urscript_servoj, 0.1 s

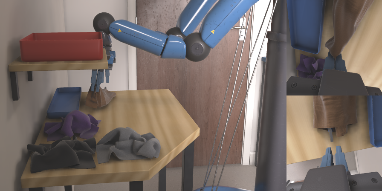R joints -3 28 78 8 -105 -82, 602 -160 57, 1 14 -99, 100 -5 0, 11. L joints -11 32 79 -2 -101 -80, 643 117 95, 17 0 -98, -98 0 -17, 6. Torso joints 681. Base. Camera 638 1354 402, -13 -96 -27, -99 13 0
servoj([-0.0477, 0.4970, 1.3624, 0.1457, -1.8412, -1.4296]) # right
rq_move(225) # right
servoj([-0.1846, 0.5582, 1.3742, -0.0319, -1.7612, -1.3957]) # left
rq_move(238) # left
set_torso([0.681])
set_base([0.000, 0.000, 0.0000])

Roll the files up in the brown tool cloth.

servoj([-0.0467, 0.4949, 1.3425, 0.1462, -1.8222, -1.4301]) # right
rq_move(244) # right
rq_move(243) # left
set_base([0.000, 0.000, -0.0001])
